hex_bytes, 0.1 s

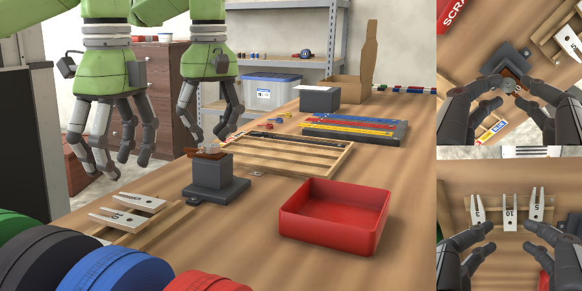R -137 177 521, 0 100 0, 47 0 88, 41, tips 18 -29 146, 18 28 147, -18 28 147, -18 -28 147. L -16 179 682, 0 100 0, -97 0 -24, 24, tips 18 23 146, 18 -17 145, -18 -17 145, -18 17 145. Base. Camera 289, 0 29 96, 100 1 0

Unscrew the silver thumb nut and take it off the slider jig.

800800800800800800AA58008008008008008008008008008008008007FB8028537FF7FD82CD768007E47F780081F7FF80081F7FF8007E17FF800800800
